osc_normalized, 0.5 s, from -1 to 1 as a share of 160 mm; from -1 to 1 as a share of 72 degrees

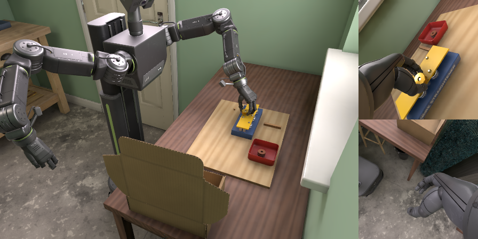R 72 -620 148, -48 23 -85, 86 -7 -50, 43, tips 13 11 104, 20 67 105, 5 67 105, -8 34 56, -18 33 50. L 579 11 80, 0 0 -100, -93 36 0, 24, tips 13 -21 104, 20 -57 105, 4 -57 105, -8 -35 48, -18 -35 43. Base. Camera 771 -989 770, -37 71 -60, 90 44 -3

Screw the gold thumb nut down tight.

[0.000, 0.000, 0.000, 0.000, 0.000, 0.000, -0.08, 0.000, 0.000, 0.000, 0.000, 0.000, 0.000, 0.000, 0.000, 0.000, 0.000, 0.000, 0.000, 0.000, 0.000, 0.000, -0.003, 0.001, -0.002, 0.003, 0.007, -0.621, 0.77, 0.000, 0.000, 0.000, 0.000, 0.000, 0.000, 0.000, 0.000, 0.000, 0.000, 0.000, 0.000, 0.000, 0.000, 0.000, 0.000, 0.000, 0.000]
